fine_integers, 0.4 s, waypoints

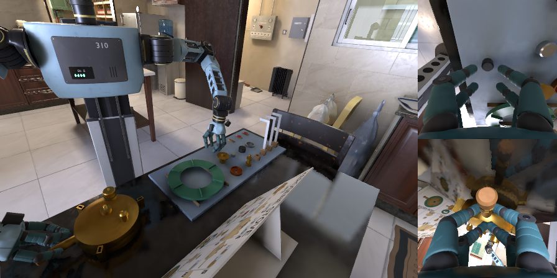R 495 -131 818, -5 78 -63, -88 -33 -34, 15, tips 19 -16 130, 19 14 130, -19 5 131, -19 -5 131. L 198 432 799, 6 -16 -99, 94 35 0, 33, tips 18 25 131, 19 -25 131, -19 -25 131, -19 24 131. Base. Camera 892 78 1302, -78 37 -51, 40 92 5
49452,-13100,81808,-20137,11705,6224,1453,1861,-1644,13016,1857,1430,13009,-1857,513,13075,-1857,-516,13080,19773,43166,79876,17141,24611,-1484,3325,1819,2490,13124,1857,-2455,13108,-1857,-2457,13118,-1857,2448,13139,0,0,0

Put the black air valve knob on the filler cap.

49432,-13035,81843,-20138,11697,6238,0,1858,-421,12583,2157,-766,11912,-1857,-1657,11850,-1857,1658,11857,19725,43163,79028,17081,24558,-1490,3329,1815,2495,13121,1857,-2496,13100,-1857,-2490,13111,-1857,2458,13134,-7,-10,-2
